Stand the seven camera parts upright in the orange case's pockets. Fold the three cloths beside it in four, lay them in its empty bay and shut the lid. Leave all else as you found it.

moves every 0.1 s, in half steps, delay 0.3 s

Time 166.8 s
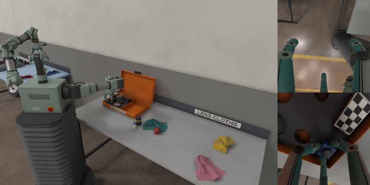C527 R431737674499600497440497420033t500483645i526514646m476513646e460661613 L270625679500600500600500497142t500582647i571459647m429459647e239593621

Rt500503499i489497496m511497497
Rt500499500i499500500m501500500
Rt500498500i501501500m499501500
Rt500497500i502501500m498501500
Rt500496500i502502500m497502500
Rt500488501i506504500m493505500
Rt500487501i506505500
Rt500489501i504503500m497502500
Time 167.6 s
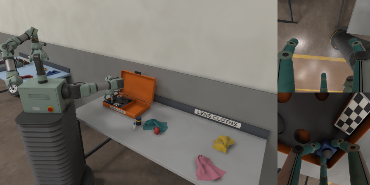C527 R431738674499600497440497420039t500480645i529515646m474514646e459662613 L270625679500600500600500497142t500582647i571459647m429459647e239593621

Ri499500500m501500500
Ri497498500
hold
Rt500499500
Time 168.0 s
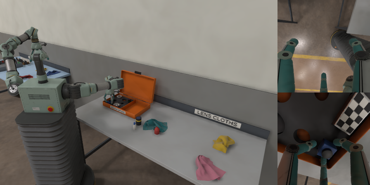C527 R431738674499600497440497420057t500467646i534519646m468518646e459662613 L270625679500600500600500497142t500582647i571459647m429459647e239593621

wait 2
R498488499
R498476499
R498454499
R500434497
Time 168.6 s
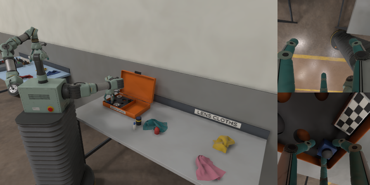C527 R431738674499600497440497420054t500465646i531517646m470517646e460662613 L270625679500600500600500497142t500582647i571459647m429459647e239593621

R501418496
R503412490500502500500t500503500i497499500m503498500
R512422472500510500500t500504500i496498500
R525438453500520500500m503498500
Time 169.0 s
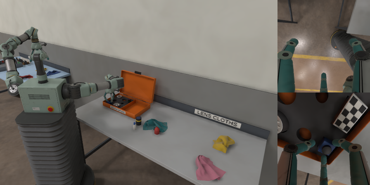C527 R431731674499600497440497420054t500465646i531517646m470517646e460658612 L270625679500600500600500497142t500582647i571459647m429459647e239593621

R542460426498532499500t500504500i497498500m503498500
R554476407498540499500t500502500i497499500
R562486393500546497500t500507498i491495497m509495497
R564490388501548498500t500501500i498499500m502499500
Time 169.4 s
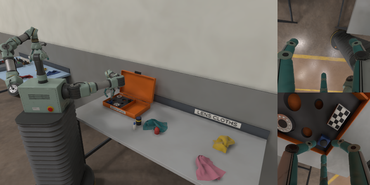C527 R434720670499600497435497424047t500469646i527516646m473516646e464653606 L270625679500600500600500497142t500582647i571459647m429459647e239593621

R566492386501548498500t500506499i493496498m508496498
R567494384500548500500t500497501i503502502m497502502
R565494383500550500500
R565494383498550499500t500496501
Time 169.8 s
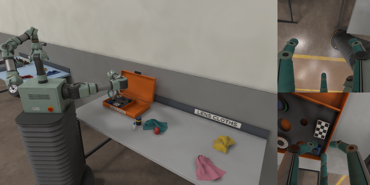C527 R443718654499600498419498442036t500473645i522513645m478513645e472654588 L270625679500600500600500497142t500582647i571459647m429459647e239593621

R565494383498550499500
R565492383498550499500
R565492383501548498500
R565492383501548498500e488514378
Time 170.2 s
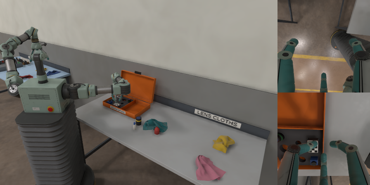C527 R454717637499600498406498465041t500471646i524514646m476514646e475656568 L270625679500600500600500497142t500582647i571459647m429459647e239593621

R565494383501548498500e481516383
R567494384498550499500e477518384
R566494386498550499500
R564494385498550499500
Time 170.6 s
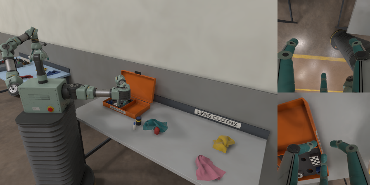C527 R465717619499600499400499491041t500471646i524514647m476514647e474658547 L270625679500600500600500497142t500582647i571459647m429459647e239593621

R564494385501550498500
R565494383501550498500
R567492384500548497500e459506411
R567492384498548499500e460504422
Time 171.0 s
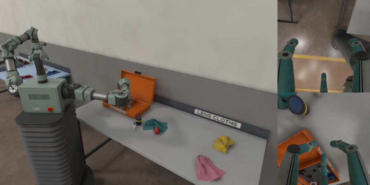C527 R475716601499600499402499518041t500471646i524514647m476514647e469660530 L270625679500600500600500497142t500582647i571459647m429459647e239593621

R563494389498546499500e463506434
R557498397500544500500
R546506417501536498500
R534516438500528497500
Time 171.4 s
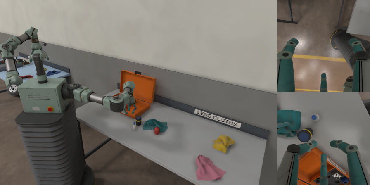C527 R485716586500600500408500540041t500471646i524514647m476514647e464660519 L270625679500600500600500497142t500582647i571459647m429459647e239593621

R520532462
R510544478
R503544490
R499538494500502500500
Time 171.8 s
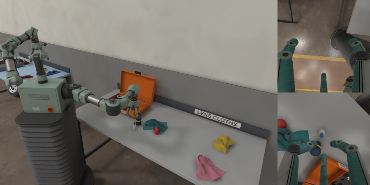C527 R494717571500600500420500560041t500471646i524514647m476514647e459662510 L270625679500600500600500497142t500582647i571459647m429459647e239593622

hold
R497510498
hold
hold
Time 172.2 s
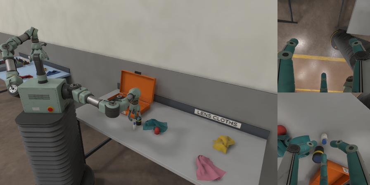C527 R495724570500600500421500561041t500471646i524514647m476514647e458665509 L270625679500600500600500497142t500582647i571459647m429459647e239593622

hold
R497506498
R497516498
R497530498e496524499
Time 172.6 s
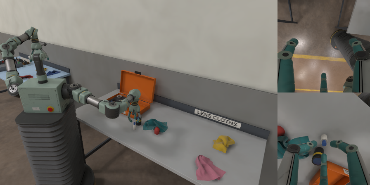C527 R495725570500600500421500562041t500471646i524514647m476514647e458665509 L270625679500600500600500497142t500582647i571459647m429459647e239593622

R497540498
R497544498
R497544498
R497538498
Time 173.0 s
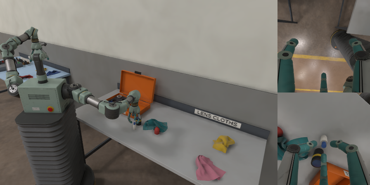C527 R494729569500600500421500562041t500471646i524514647m476514647e458668509 L270625679500600500600500497142t500582647i571459647m429459647e239593622

R498532499
hold
hold
R498502499
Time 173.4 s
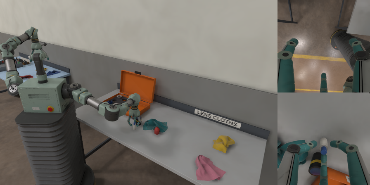C527 R494736569500600500421500562041t500471646i524514647m476514647e457671510 L270625679500600500600500497142t500582647i571459647m429459647e239593622

Rt500504500i497498500m504498500
Ri496497500m504497500
Rt500504500m504497500
Rt500504500i496498500m504497500
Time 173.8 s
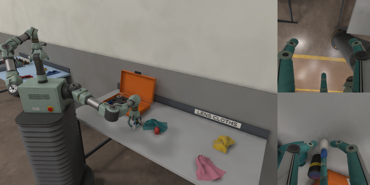C527 R494737569500600500421500561041t500471646i524514647m476514647e457672510 L270625679500600500600500497142t500582647i571459647m429459647e239593622

Rt500504500i496498500m504498500
Rt500504500i496498500m505498500
Rt500504500i496498500m505498500
Rt500504500i496498500m505497500
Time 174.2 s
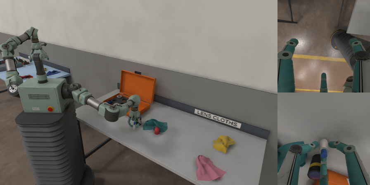C527 R494737569500600500421500562029t500477646i519511647m481511647e457672510 L270625679500600500600500497142t500582647i571459647m429459647e239593622

Rt500504500i499500500m501500500
Rt500502499i495497498m505497498
Rt500506497i490494495m510494495
Rt500510495i485491492m515491491
hold
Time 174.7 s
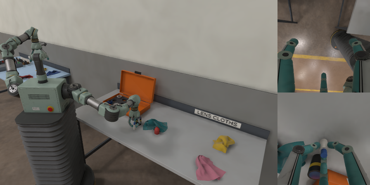C527 R494737569500600500421500562023t500481647i517510647m484510647e457672510 L270625679500600500600500497142t500582647i571459647m429459647e239593622

hold
R497486498i486493493m513493493
R497474498
R498450496
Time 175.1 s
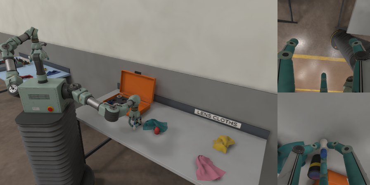C527 R494737569500600500421500562021t500481646i516509647m485508646e457672510 L270625679500600500600500497142t500582647i571459647m429459647e239593622

R500428497e502468494
R498408499e504460495
R496398502
R491402518
